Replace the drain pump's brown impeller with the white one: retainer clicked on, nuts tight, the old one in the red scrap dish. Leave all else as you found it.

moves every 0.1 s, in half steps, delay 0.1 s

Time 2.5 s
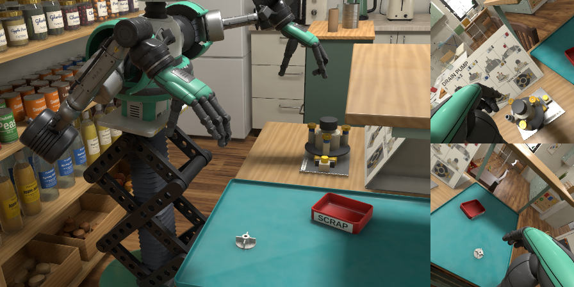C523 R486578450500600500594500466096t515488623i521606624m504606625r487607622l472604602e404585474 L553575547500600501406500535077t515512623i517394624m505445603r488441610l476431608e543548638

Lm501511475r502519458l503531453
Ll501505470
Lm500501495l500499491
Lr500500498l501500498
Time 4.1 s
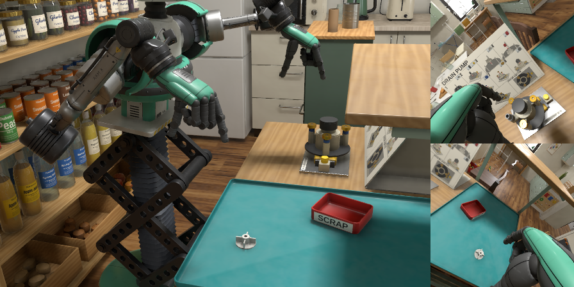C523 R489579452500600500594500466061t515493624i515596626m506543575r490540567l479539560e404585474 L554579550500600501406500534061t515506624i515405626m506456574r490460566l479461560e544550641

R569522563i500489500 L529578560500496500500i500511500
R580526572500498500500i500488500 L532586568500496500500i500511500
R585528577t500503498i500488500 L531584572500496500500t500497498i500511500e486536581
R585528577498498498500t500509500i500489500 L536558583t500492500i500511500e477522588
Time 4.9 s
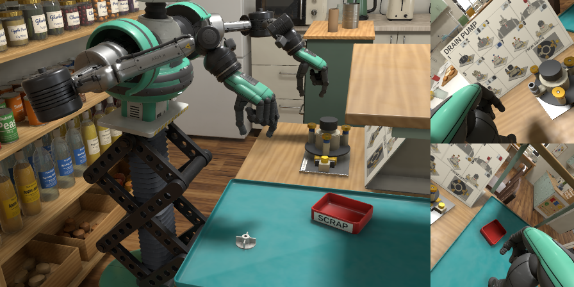C523 R521591483499600500595501468024t515518624i516572626m506543574r490540567l479539560e418550464 L569597583500600500404500530025t515482625i515428626m506456574r490460566l479461560e534559675

R587528577t501517496i502479494m500500498r500501498l500501498e603374513 L528476564500498500500t501484497i502520495m500500498r500500498l500499498e470492549
R587530579500498496500t500502500i499499500m500501500r500501500l500501500 L516486536500498500500t500497500i499500500m501500500r500501500l500500499
R587528579500498496500t500509499i500495500m500500499r500500499l500500499 L506494513t500499500i500497500m500500501r500500501
R587526581t499496502i498510503m500500501r500500501l500500501 Lt499503501i499490502r500500501
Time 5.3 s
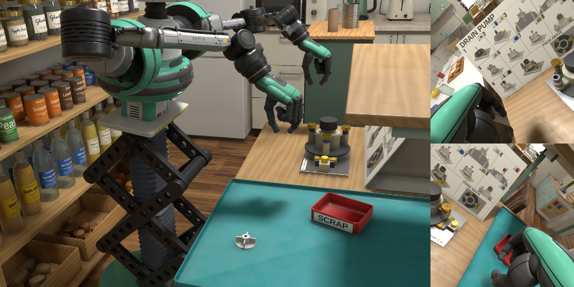C523 R538597499499600499595501469013t515526624i516564624m506544574r490540566l479539559e441528469 L573594592500600500404500528016t515476624i516434625m507456574r490460566l479461559e530558682

R587528581502498496500i499506501
R587526581e615490545
R587524581500498498500t500498500e610516540
R585516581500498498500e600534537
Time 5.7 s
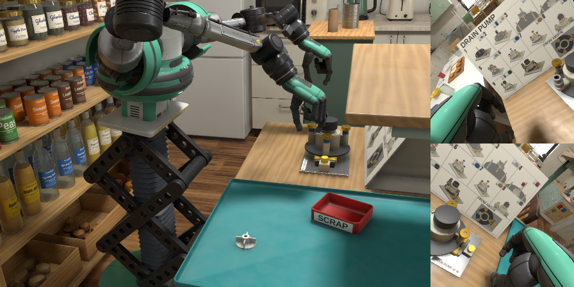C523 R556603515499600500595501470018t515524625i515570625m506544574r490540566l479539560e465524478 L573594592500600500404500528018t515477624i515430625m506456575r490460566l479461559e530558682

R581512579e587554529
R565516561e569582513
R540532537502498498500e544586500 Le500500500
R518532514e521564495
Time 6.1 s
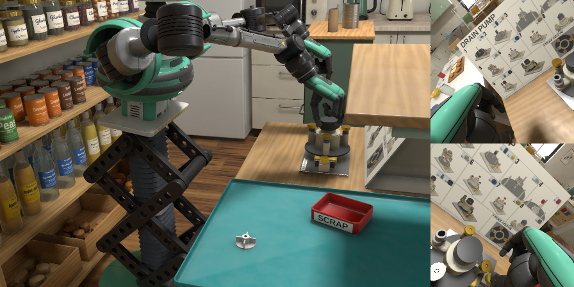C523 R569608528499600500596501472019t515523625i515570625m506544574r490540567l479539560e480538482 L573594592500600500404500528018t515477624i515430625m506456575r490460566l479461559e530558682

hold
hold
R500498500500500498500
R500500500
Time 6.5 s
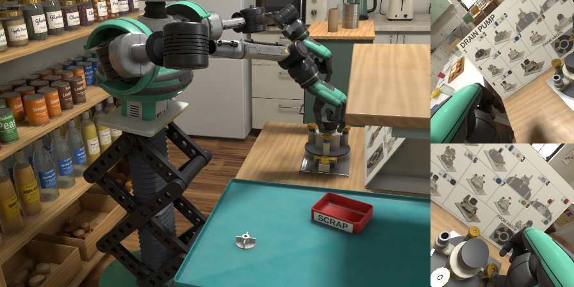C523 R569609528500600500596500472019t515523625i515570625m506544574r490540567l479539560e481542482 L573594591500600500404500528018t515477624i515430625m506456575r490460566l479461559e530558682

Rt500502500i500499500
R487508490t500505499i500496499r500500499e493494495
R465518473498500500500t501509498i501491498m500500498r500500497l500500498e476478485
R460526469t500501500i500499500m500501500r499500500l500499500e469470486
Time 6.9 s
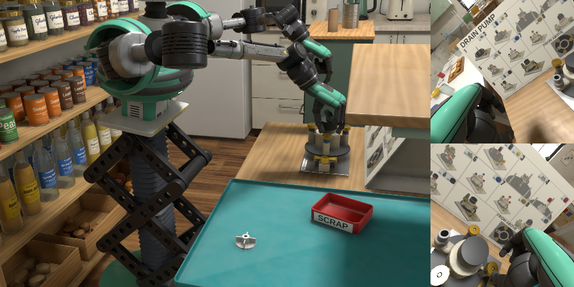C523 R566612526500600500596500472012t515528624i515566624m506543574r490540565l479540559e478540480 L573594591500600500404500528018t515477624i515430625m506456575r490460566l479461559e530558682

R471526476t500497501i500503501m500500501r500500501e481480492
R483524490m500500501
hold
R509504511
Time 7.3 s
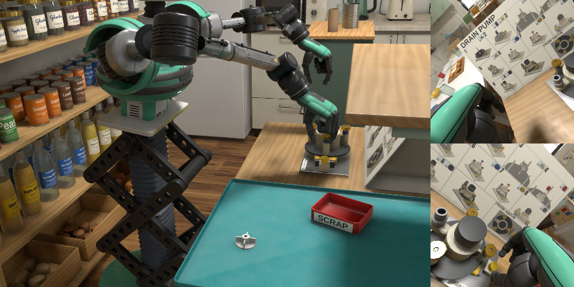C523 R562616523500600500596500472016t515525625i515568625m506544574r490540566l478539560e476538479 L573594591500600500404500528018t515477624i515430625m506456575r490460566l479461559e530558682

R525500529e530510518
R521500545e530528516
R507498537e519532506
R500498518e506514501
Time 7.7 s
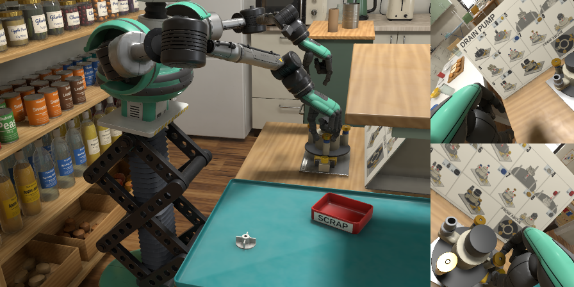C523 R566616530500600499596500472017t515525625i515571626m506544574r490540566l478539560e481542482 L573594591500600500404500528018t515477624i515430625m506456575r490460566l479461559e530558682

Ri500497500
Ri500497499
Ri500496499
hold
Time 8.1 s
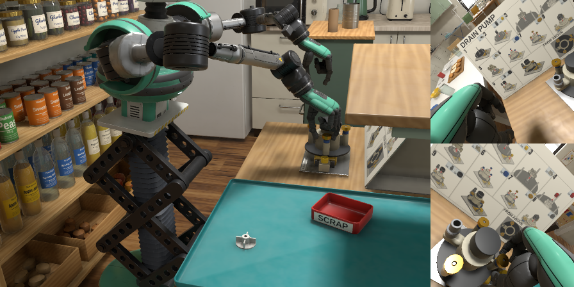C523 R565616530500600500596500472017t515525625i515571626m506544574r490540566l478539560e481542482 L573594591500600500404500528018t515477624i515430625m506456575r490460566l479461559e530558682

R500484498t500498500i500497499
R503462494502498500500
R495446479500494500500e473464491
R479446461500488500500e453462476
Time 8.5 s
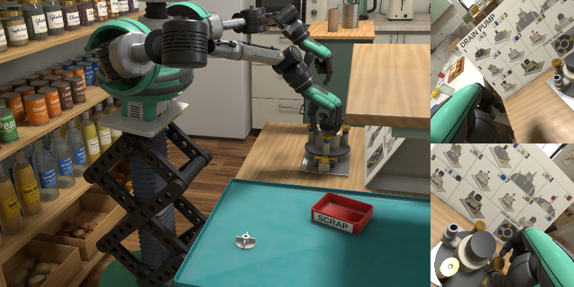C523 R566610528500600500596500474018t515523625i515569625m506544574r490540566l478539560e479538481 L573594591500600500404500528018t515477624i515430625m506456575r490460566l479461559e530558682

R455460444500484500500i500501501e429474459
R428482432500484500500e406478450
R410496428500484500500i500501500e391480452
R404496429500484500500e383496455
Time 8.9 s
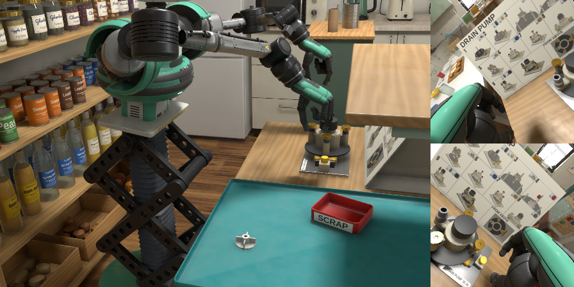C523 R553604515501600500599499485019t515523625i515570626m506544574r490540566l478539560e460533472 L573594591500600500404500528018t515477624i515430625m506456575r490460566l479461559e530558682

R404498433500484502500e378526457
R404498431500486504500
R406500432500486504500
R408500434500484502500
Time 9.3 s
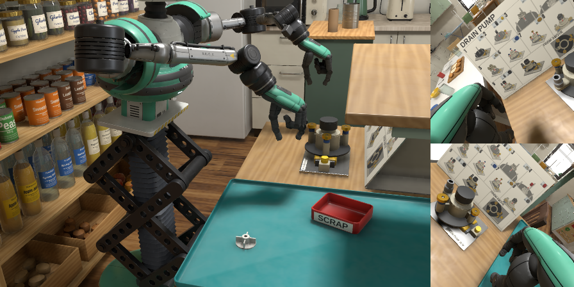C523 R533604502501600500600499495019t515523625i515570625m506544574r490540566l478539560e434542463 L573594591500600500404500528018t515477624i515430625m506456575r490460566l479461559e530558682

R420500446500486502500
R440502460500490504500
R467502476500494504500
R487502488
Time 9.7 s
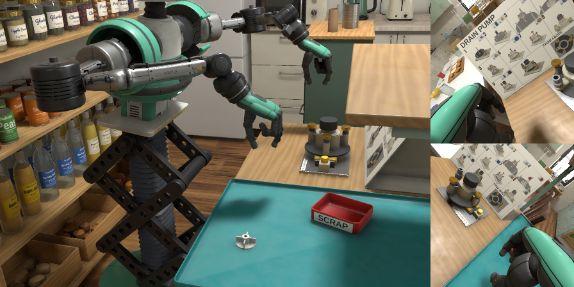C523 R521604493501600501600499503019t515523625i515570625m506544574r490540566l478539560e416556464 L573594591500600500404500528018t515477624i515430625m506456575r490460566l479461559e530558682

hold
hold
hold
hold
hold
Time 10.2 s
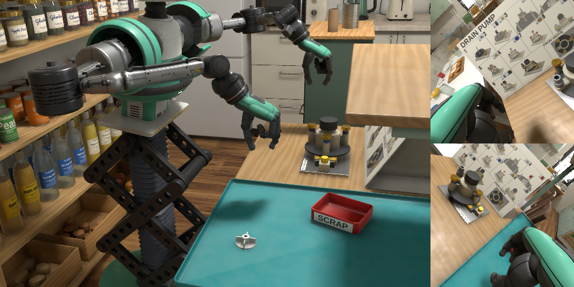C523 R521604493500600500600500503019t515523625i515570625m506544574r490540566l478539560e416556464 L573594591500600500404500528018t515477624i515430625m506456575r490460566l479461559e530558682

R498498498
hold
hold
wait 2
R499500496500502500500
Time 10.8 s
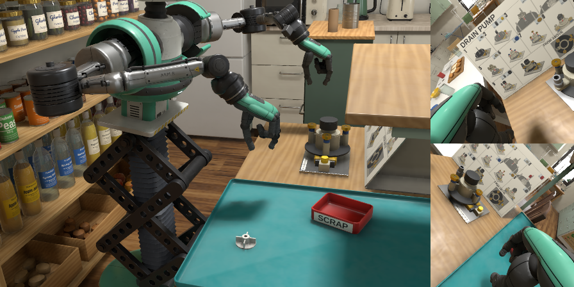C523 R520604493500600500600500503019t515523625i515570625m506544574r490540566l478539560e416556464 L573594591500600500404500528018t515477624i515430625m506456575r490460566l479461559e530558682

R499500490502504500500
R498500484502508500500
R497502477504512499500
R495504473504514499500
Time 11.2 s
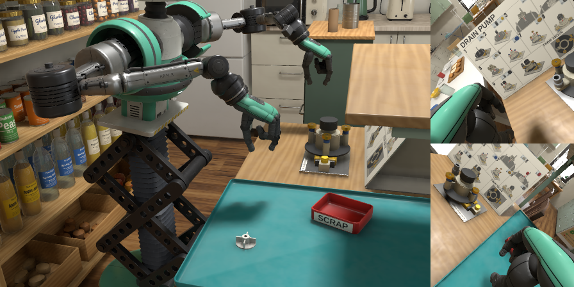C523 R520604490500600502600500498019t515523625i515570625m506544574r490540566l478539560e414558464 L573594591500600500404500528018t515477624i515430625m506456575r490460566l479461559e530558682

R496504467506516499500
R496506465506518499500e489524507
R496510465508520499500e489532507
R498512468510522499500e495536505
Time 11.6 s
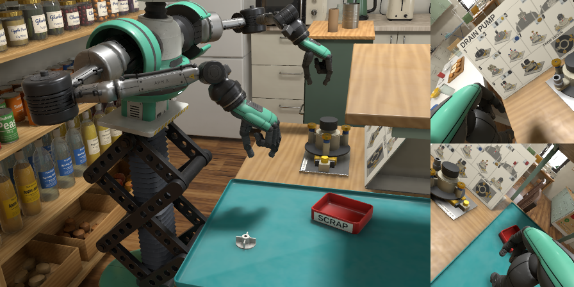C523 R519606483501600507599500485019t515523625i515570625m506544574r490540566l478539560e412563465 L573594591500600500404500528018t515477624i515430625m506456575r490460566l479461559e530558682

R502512470512522500500e497540506
R503520474514522500500e503544506
R508520483514520498500e509544507
R513526490516518500500e511552507
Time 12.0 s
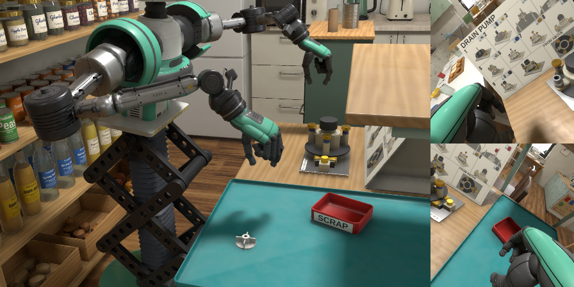C523 R521609478503599516596502470019t515523625i515570625m506544574r490540566l478539560e412572466 L573594591500600500404500528018t515477624i515430625m506456575r490460566l479461559e530558682

R522524501516516500500e523554507
R531522512516514500500e533552506
R539522523516510500500e544550505
R548518534516506500500
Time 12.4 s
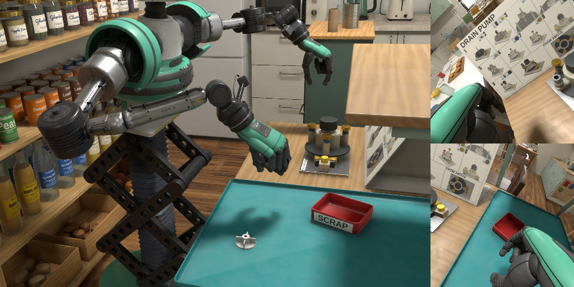C523 R527614481505596528592506462019t515523625i515570625m506544574r490540566l478539560e418582468 L573594591500600500404500528018t515477624i515430625m506456575r490460566l479461559e530558682

R555516543514504500500
R558510554512502501500e568532506
R560504564508498503500e574520505
R564496569504496502500e580512506
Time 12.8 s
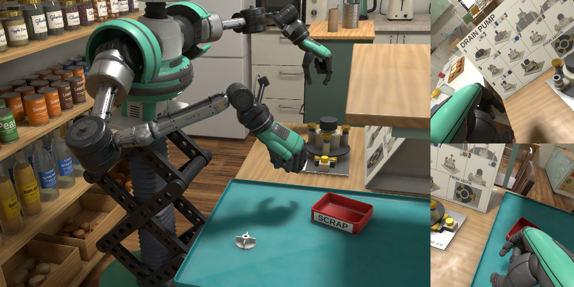C523 R539616492504593536592511462019t515523625i515570625m506544574r490540566l478539560e433590469 L573594591500600500404500528018t515477624i515430625m506456575r490460566l479461559e530558682

R563490572502494502500e584506508
R561484574498492502500e584494508
R558480572494492501500e581484510
R552478569490492501500e579478512
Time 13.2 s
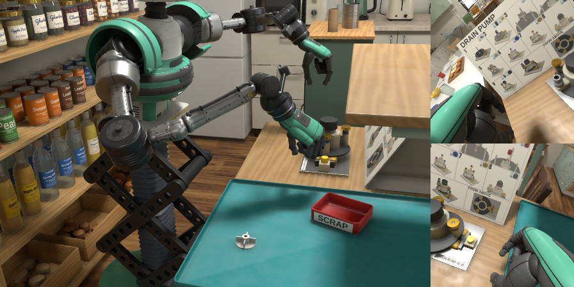C523 R551613507500594535593513467019t515523625i515570625m506544574r490540566l478539560e450589471 L573594591500600500404500528018t515477624i515430625m506456575r490460566l479461559e530558682

R548476567486492500500e575470511
R543476560484492500500e571464513
R538474551482494500500e565460514
R533474544480496499500e559458515
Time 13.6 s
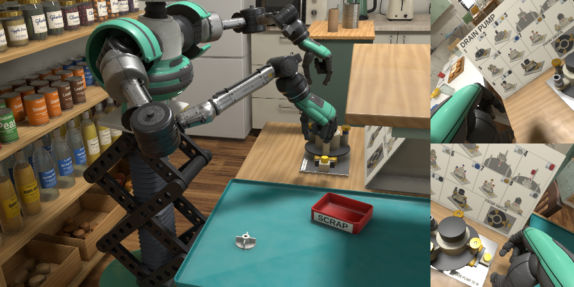C523 R560609519497597524595510471019t515523625i515570625m506544574r490540566l478539560e465582474 L573594591500600500404500528018t515477624i515430625m506456575r490460566l479461559e530558682

R528474538480496498500e553458515
R524476531480496498500e545460514
R521478523482498498500e537462513
R518480516484500498500e531464512
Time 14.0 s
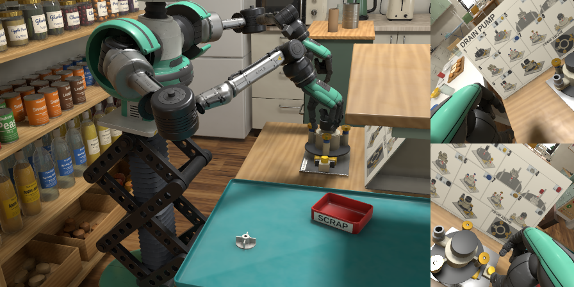C523 R565604525498600510596504472019t515523625i515570625m506544574r490540566l478539560e475574477 L573594591500600500404500528018t515477624i515430625m506456575r490460566l479461559e530558682

R514482514486500498500e523470511
R509486509488500499500e517476508
R507488505490500497500e511482505
R504494502e506490503
